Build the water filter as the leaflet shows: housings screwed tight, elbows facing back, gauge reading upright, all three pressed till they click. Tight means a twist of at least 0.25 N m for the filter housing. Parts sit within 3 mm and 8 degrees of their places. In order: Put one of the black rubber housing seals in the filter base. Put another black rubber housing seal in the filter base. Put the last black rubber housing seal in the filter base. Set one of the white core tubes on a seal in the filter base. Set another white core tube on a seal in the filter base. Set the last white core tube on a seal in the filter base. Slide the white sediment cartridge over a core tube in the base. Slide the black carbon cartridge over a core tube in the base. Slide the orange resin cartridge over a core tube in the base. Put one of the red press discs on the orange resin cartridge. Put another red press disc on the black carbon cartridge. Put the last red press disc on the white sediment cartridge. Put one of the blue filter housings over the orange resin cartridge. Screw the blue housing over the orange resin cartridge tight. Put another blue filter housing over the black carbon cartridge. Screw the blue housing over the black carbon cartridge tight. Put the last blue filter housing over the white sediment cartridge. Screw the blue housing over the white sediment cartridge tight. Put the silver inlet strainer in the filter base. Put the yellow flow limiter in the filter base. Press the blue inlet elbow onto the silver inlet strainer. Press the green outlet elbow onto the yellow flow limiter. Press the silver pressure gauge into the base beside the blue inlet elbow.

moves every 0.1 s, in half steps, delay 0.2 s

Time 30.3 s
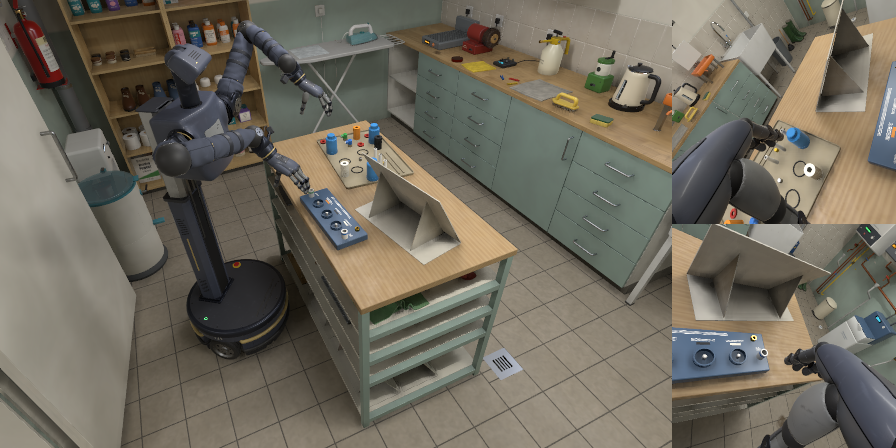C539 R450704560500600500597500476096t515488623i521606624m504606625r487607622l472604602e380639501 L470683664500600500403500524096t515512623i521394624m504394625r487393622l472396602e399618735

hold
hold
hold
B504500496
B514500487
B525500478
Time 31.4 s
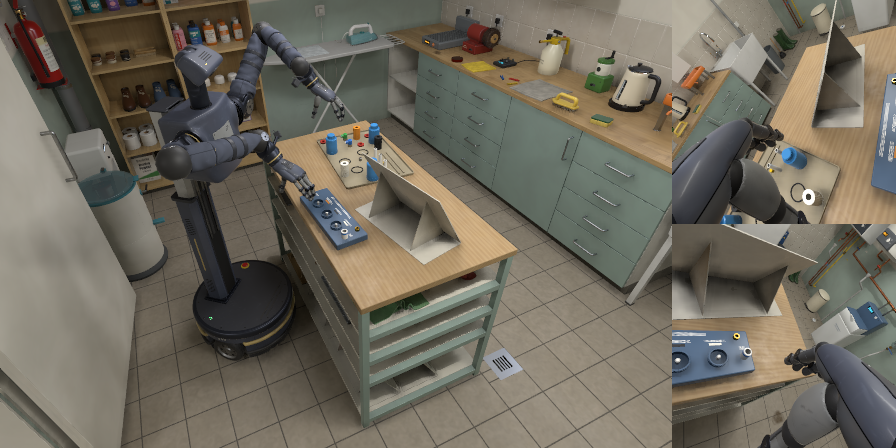C539 R457706550499600500595501470096t515488623i521606624m504606625r487607622l472604602e382639496 L484684652499600500405499530096t515512623i521394624m504394625r487393622l472396602e416618728

hold
hold
hold
hold
hold
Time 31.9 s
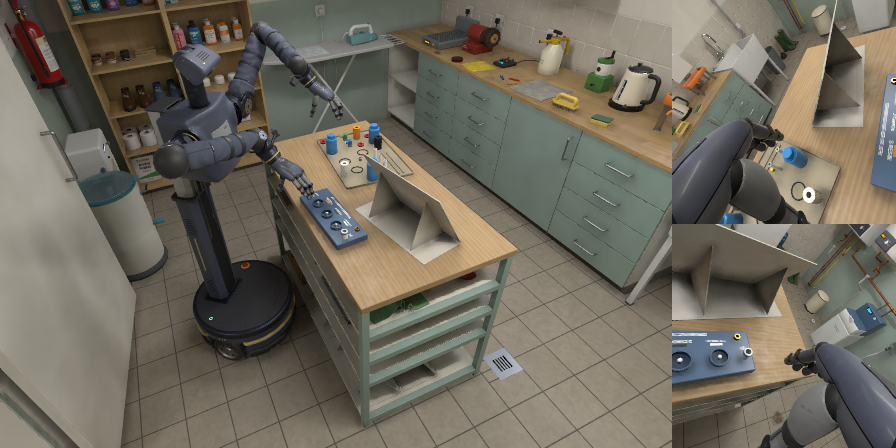C539 R455705551500600500596500470096t515488623i521606624m504606625r487607622l472604602e382639496 L482683654500600500404500530096t515512623i521394624m504394625r487393622l472396602e415618728

hold
hold
Lm500503500
Li498500500m500520498r500513502l500503502
Li496500500m500547483r501546492l502524507
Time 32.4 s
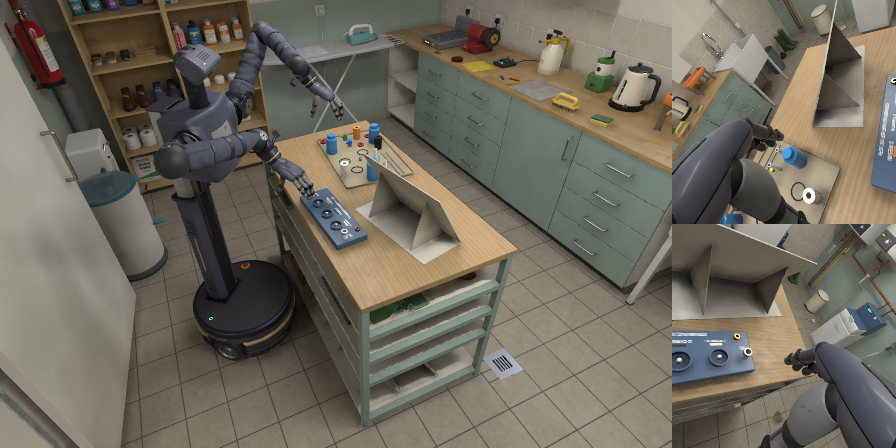C539 R455704552500600500596500470096t515488623i521606624m504606625r487607622l472604602e382639496 L481683654500600500404500530096t515512623i521394624m504394625r487393622l472396602e415618728

Li495500500m502555459r502561468l506556494
Lm503537455r502548450l507560465
Li498500500m502514469r502520459l504536454
Ll501507468
Lm500501496l500499487
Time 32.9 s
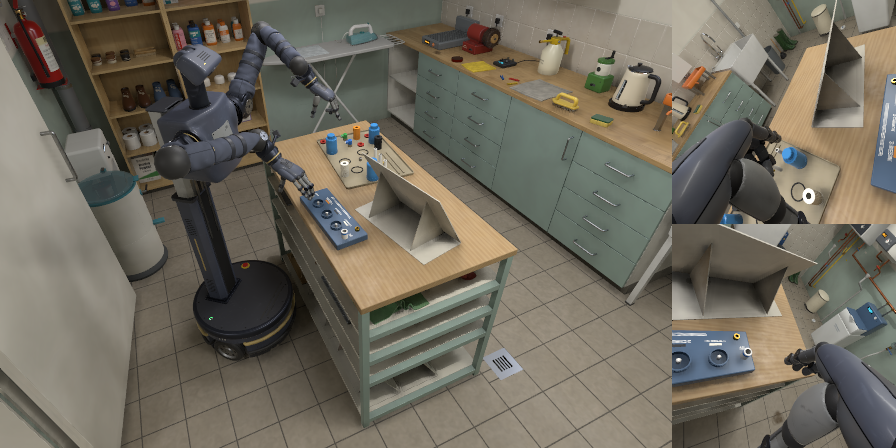C539 R455704552500600500596500470096t515488623i521606624m504606625r487607622l472604602e382639496 L481683654500600500404500530071t515512623i516396624m506455581r490460581l479460583e415618728

Lt500499500i500502500r500499495l501499495
L505510514t500490501i500510501
L513524531t500486501i500513501
L524540553t500486499i500515494
L533552571t500488493i500514487r500500499
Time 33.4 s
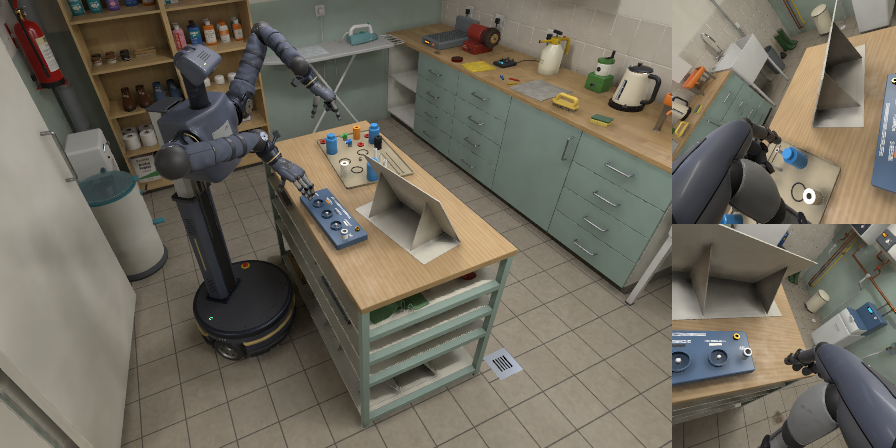C539 R455704551500600500596500470096t515488623i521606624m504606625r487607622l472604602e382639496 L482685656500600500404500530061t515506624i515402625m506457574r490460567l479461560e415621731

L536558578t500487485i500513484
L536560580t501490485i501510489
L536560580t501490489i501510495
L536560578t501489495i501509499e492562534
L536560578t501490498i502511500e491554526
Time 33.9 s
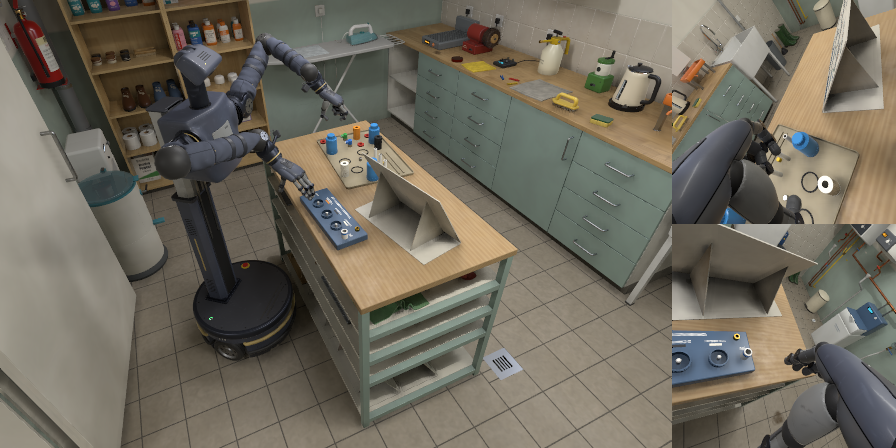C539 R455704552500600500596500470096t515488623i521606624m504606625r487607622l472604602e382639496 L491699675500600499405500530029t516485609i516425608m506457574r490460566l479461560e415639744

L538558580t501490500i501505500e491546520
L538558580i501505500e493540516
L536560580i500502500e497534512
L536560578t499504499i500504499l500500499e502530508
L536560578t500505500i500501500
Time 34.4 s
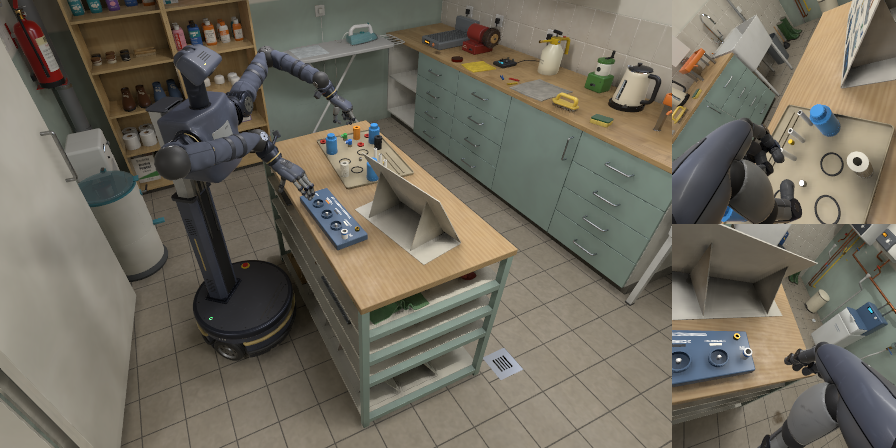C539 R455704551500600500596500470096t515488623i521606624m504606625r487607622l472604602e382639496 L501715697500600500405500530009t518470607i518436608m506457574r490460566l479461560e413652749

L536562578t500500499i500501499
L536564578t501492498i501506497m500499498r500500498l500500499
L531572571t500499500i500499500m500500499r500500499
L527582559t500499500i500500501m500500501r500500501l500500501
L520588543t500500501i499497502
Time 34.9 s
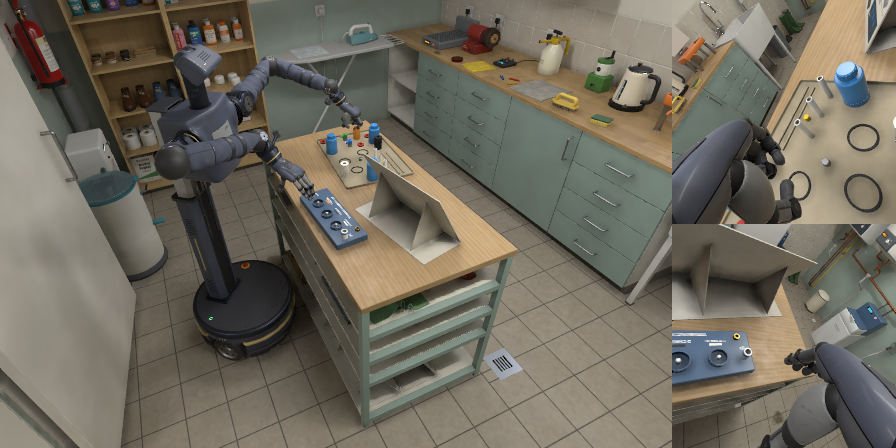C539 R455704551500600500596500470096t515488623i521606624m504606625r487607622l472604602e382639496 L511733718500600500405500530005t518469605i519441606m506456573r490460565l479461559e416666751

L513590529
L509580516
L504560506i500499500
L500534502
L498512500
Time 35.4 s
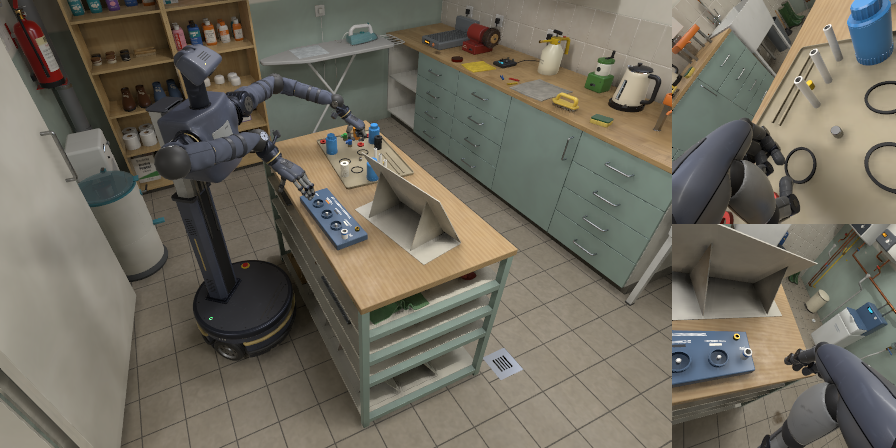C539 R455704552500600500596500470096t515488623i521606624m504606625r487607622l472604602e382639496 L515755727500600500405500530006t518469606i518438608m506457574r490460566l479461560e418686749

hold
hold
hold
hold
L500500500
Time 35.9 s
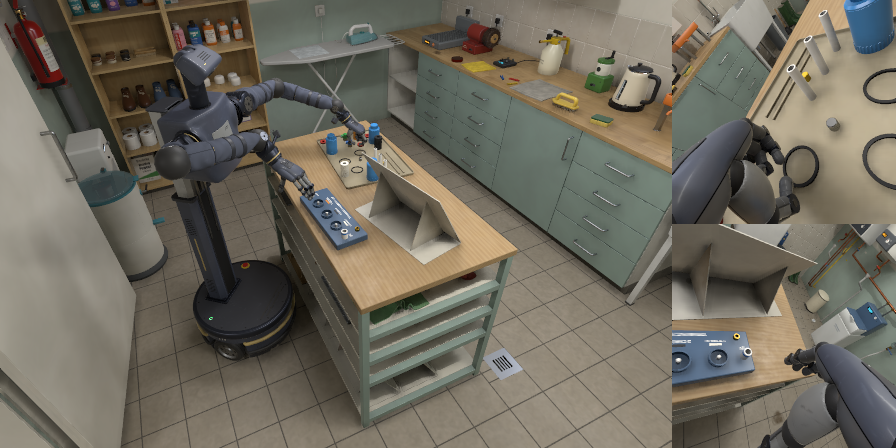C539 R455704551500600500595500470096t515488623i521606624m504606625r487607622l472604602e382639496 L515758727500600500405500530007t518469606i518437608m506457575r490460566l479461560e418686749

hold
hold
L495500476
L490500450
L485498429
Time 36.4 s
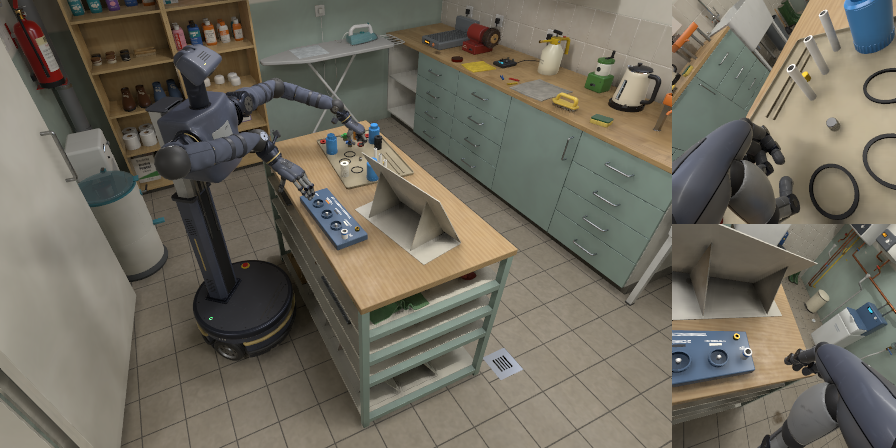C539 R455704551500600500596500470096t515488623i521606624m504606625r487607622l472604602e382639496 L515758726500600500404500530007t518469606i518437608m506457575r490460566l479461560e418686749

L482498413
L480500403
L477500399
L478500403
L480500411
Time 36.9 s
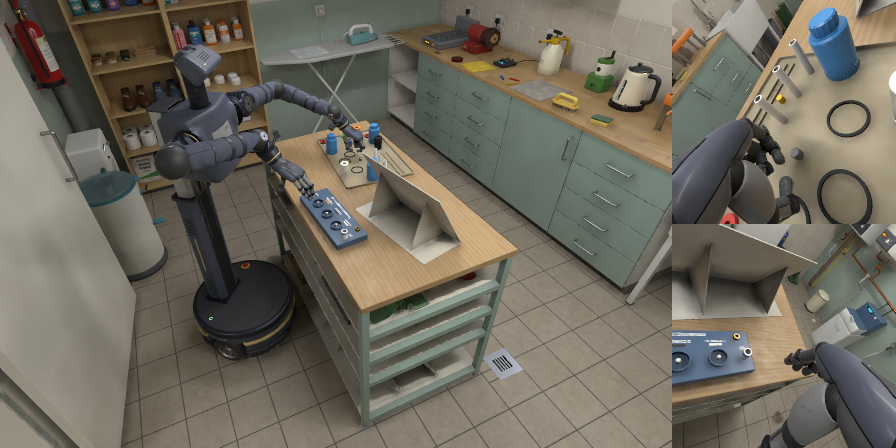C539 R455704551500600500595500470096t515488623i521606624m504606625r487607622l472604602e382639496 L510758704500600500404500530007t518469606i518437608m506457575r490460566l479461560e419691748

L485500429
L490500448
L495500474
L498500492
hold
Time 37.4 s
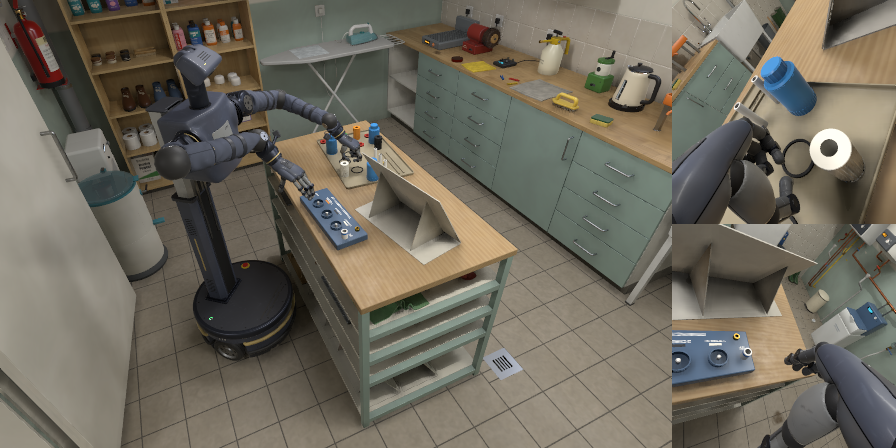C539 R455704551500600500596500470096t515488623i521606624m504606625r487607622l472604602e382639496 L506758685500600500404500530007t518469606i518437608m506457575r490460566l479461560e421700744

hold
L500522500
L500542500
L500546500
L500538500
L498522500
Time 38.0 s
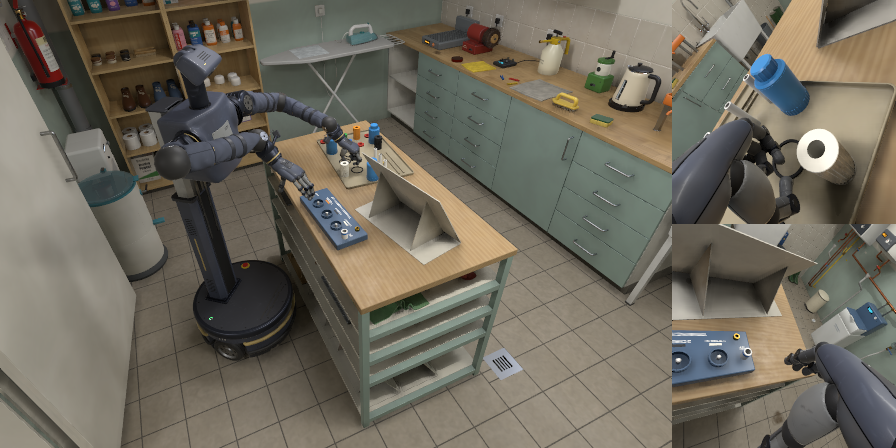C539 R455704551500600500596500470096t515488623i521606624m504606625r487607622l472604602e382639496 L506764685500600500405500530007t518469606i518437608m506457575r490460566l479461560e421704743

hold
L500498500
hold
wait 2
L502500500t500495500i501505500
L502502498
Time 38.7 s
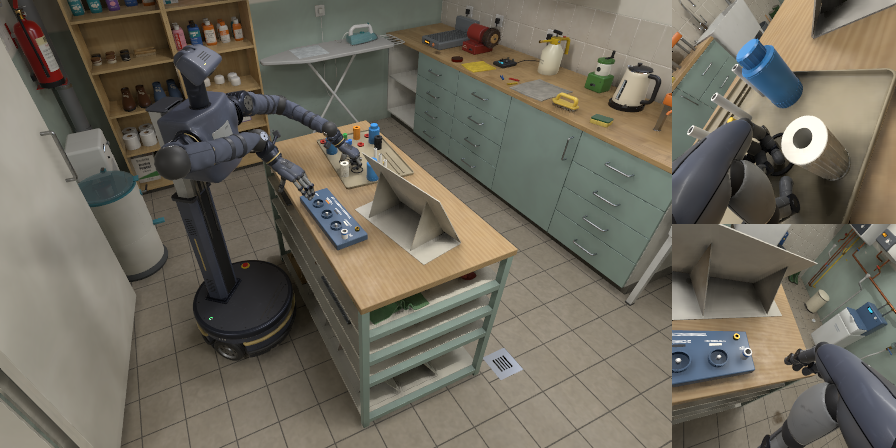C539 R455704551500600500595500470096t515488623i521606624m504606625r487607622l472604602e382639496 L506768685500600500405500530007t518469606i518437608m506457575r490460566l479461560e421705742

Li500505500
Li500505500
Lt500499500i500505500
Lt500499500i501505500
Lt500498500i501504499
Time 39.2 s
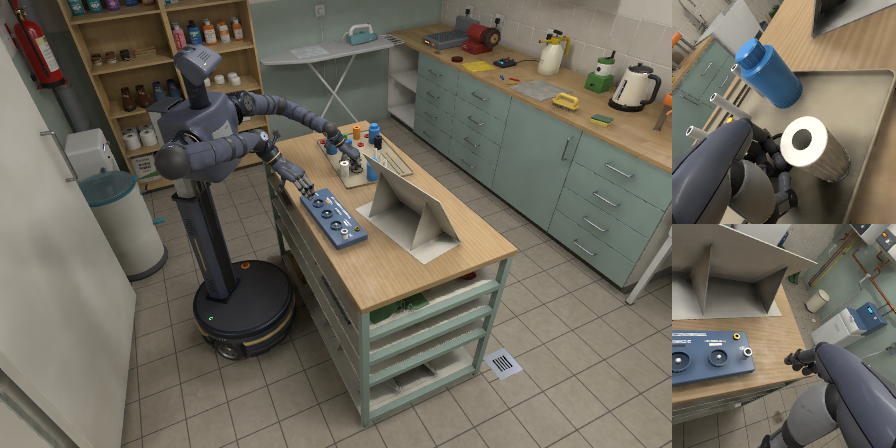C539 R455704551500600500596500470096t515488623i521606624m504606625r487607622l472604602e382639496 L506768685500600500405500530000t518463606i519445608m506457574r490460566l479461560e421706742

L500496500t500497500
L500476500t500499500i500501500
L500450500t500499499i500502499m500500499r500500499l500500499
L500424500t500497498i500504498m500500497r500500497l501500497
L498406498
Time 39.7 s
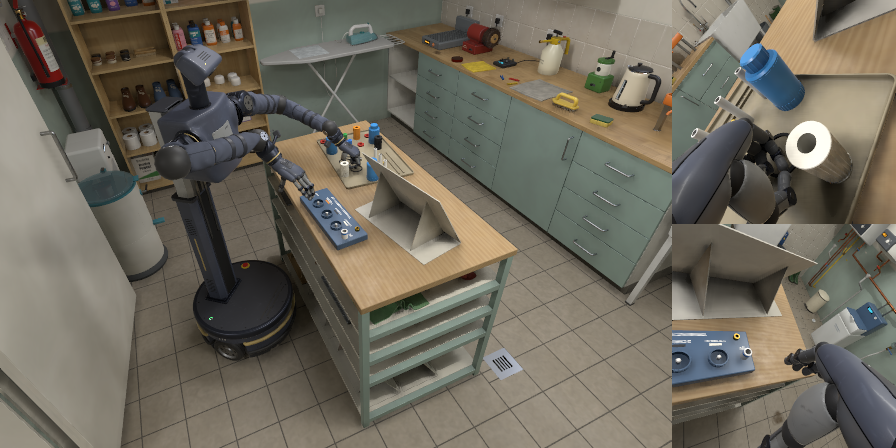C539 R455704551500600500596500470096t515488623i521606624m504606625r487607622l472604602e382639496 L506763685500600500404500530000t518462607i519448608m506457574r490460566l478461560e421703743

L494398490t501496498i501505498m500500497r500500497l501500497
L485406477m500500497r500500497
L472440449502504504500m500500497r500500497l500500498
L459476424504506508500i501504497m500500497r500500497l500500498
L452502410504506508500
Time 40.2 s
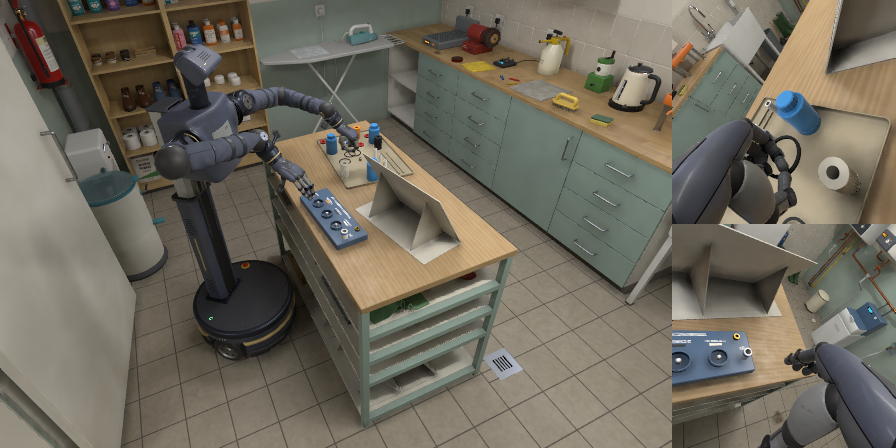C539 R455704551500600500596500470096t515488623i521606624m504606625r487607622l472604602e382639496 L503740679499600501405499531000t518463607i519449609m507457569r490460561l479461555e424696744

L450512408502506508500m500500497r500499498l500499498
L448516408502506508500
L448516408504508506500
L448518408504508506500m500499498r500499499l500499499
L450518408502506508500
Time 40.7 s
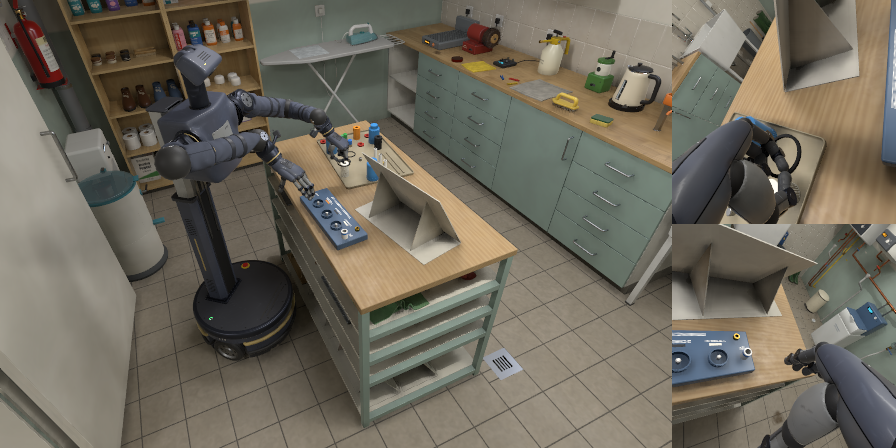C539 R455704551500600500595500470096t515488623i521606624m504606625r487607622l472604602e382639496 L489742655493600504407492536000t518463607i520448608m507457566r490460559l479460553e433711732

L450516408502506508500
L450516408504506506500r499499499
L448516408504506506500
L448516408502506508500
L450516412502506506500
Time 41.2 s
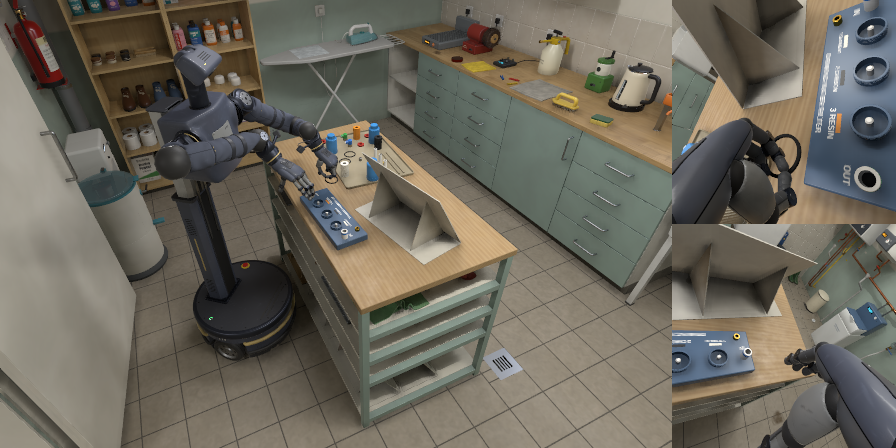C539 R455704551500600500595500470096t515488623i521606624m504606625r487607622l472604602e382639496 L475747630487599508410485541000t518463607i520448608m507456564r490458557l478459552e442724710

L454514418504506506500
L463510434502506504500
L472508453500504504500e508506454
L485504477
L496500494500500500500
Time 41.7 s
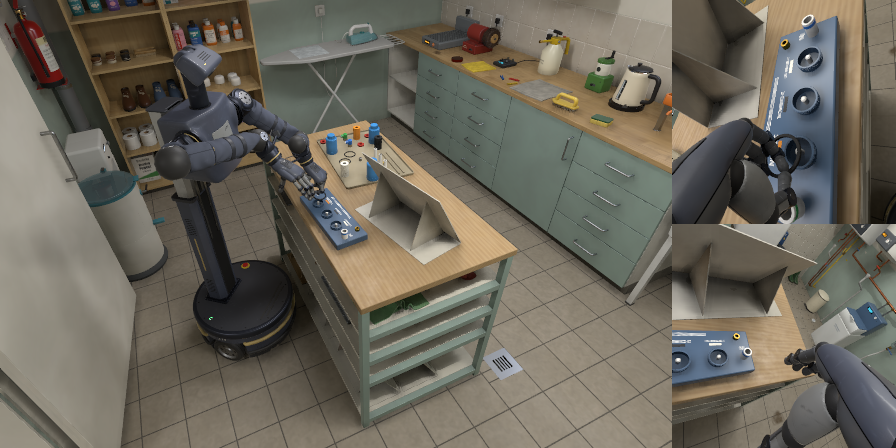C539 R455704551500600500595500470096t515488623i521606624m504606625r487607622l472604602e382639496 L463750611483598512413480545000t518463607i520448608m507456564r490458557l478459552e446730691

hold
hold
L504514498496500498500
L508528496492498496500
L506530500494498498500
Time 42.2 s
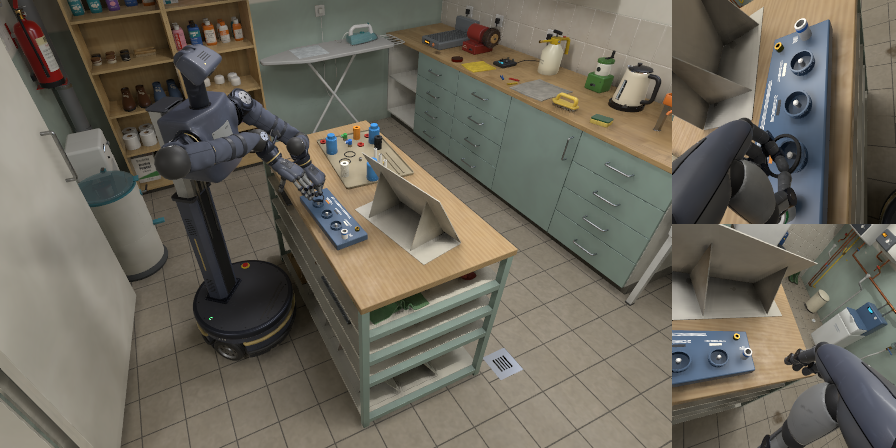C539 R455704551500600500596500470096t515488623i521606624m504606625r487607622l472604602e382639496 L463751610484598510413481545000t518463607i520448608m507456564r490458557l478459552e445730690

L502522500
L500514500
L496508502
L494502504
L494500504
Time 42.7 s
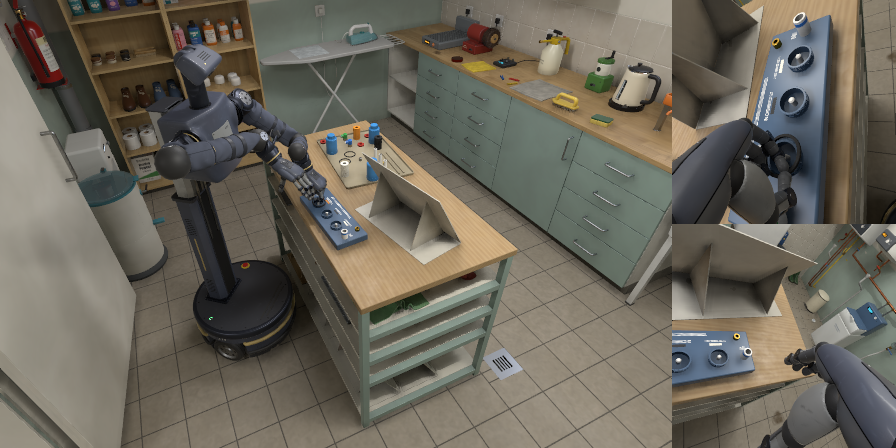C539 R455704551500600500595500470096t515488623i521606624m504606625r487607622l472604602e382639496 L464757609484598508412482545000t518463607i520448608m507456564r490458557l478459552e443732693

hold
L498502502
hold
hold
Lt500497498i500503498
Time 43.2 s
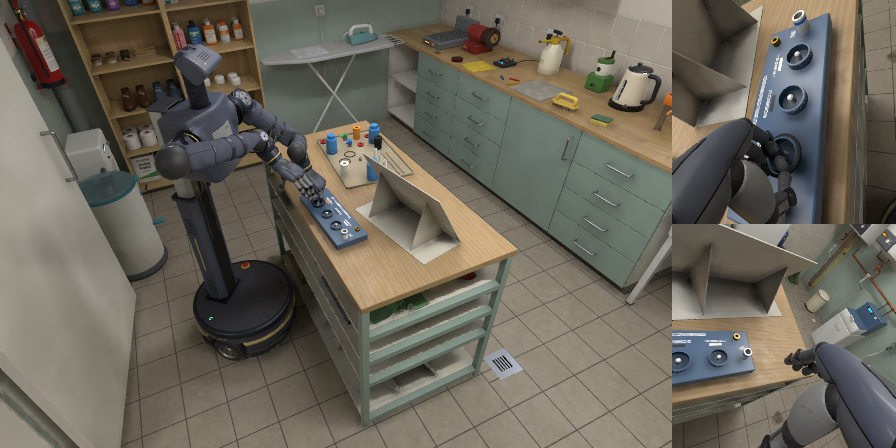C539 R455704551500600500595500470096t515488623i521606624m504606625r487607622l472604602e382639496 L463757610484598508412482545000t517463607i519448608m507456564r490458557l478459552e442732694

L500500500t500499499i500501499
Lt500501500i500499500
Lt500502500i500498500
Lt500504500i500496500
Lt500505500i500495500
Lt500506500i499489500m500501505r500501504l500501502
Lt500502500i498489500m500500506l501503503
